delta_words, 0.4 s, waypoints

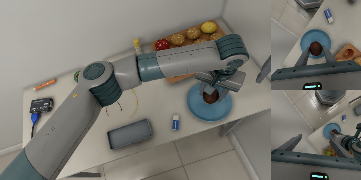R 302 462 203, 0 100 0, -88 0 48, 128. L 158 658 281, 0 100 0, -88 0 47, 56. Camera 733, -18 88 44, 98 20 0

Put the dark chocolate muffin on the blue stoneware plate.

R right 0 tipaway 0 L down 9 near 1 tipaway 0 close 1
